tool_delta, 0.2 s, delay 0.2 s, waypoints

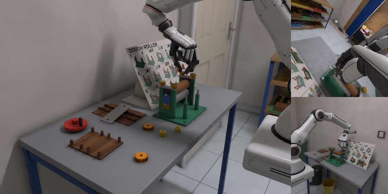R 169 321 1127, 0 100 0, 97 0 -26, 12, tips 23 56 173, 33 89 178, 9 89 177, -14 59 88, -30 55 80. Base. Camera 496, 0 38 93, 100 -1 0

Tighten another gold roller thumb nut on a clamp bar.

R499499505500499489520t498483504i500503501m500502501r500500504l500500504 B500500500
